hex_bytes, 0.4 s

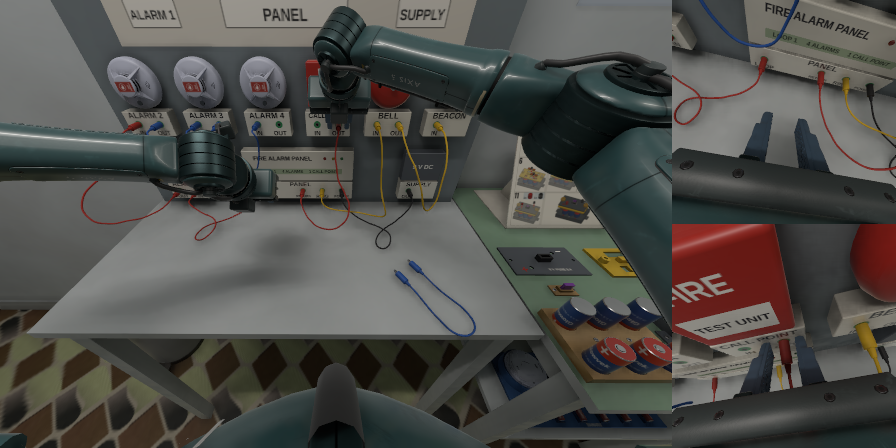R 5 163 553, -1 70 71, 100 1 0, 28. L -161 277 421, 0 71 70, 100 0 0, 28. Base. Head 0 40. Camera 412, 0 64 77, 100 0 0

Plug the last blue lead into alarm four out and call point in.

7FE8007837F77F5800BFA79D8607CD800800800BDD800800800800800
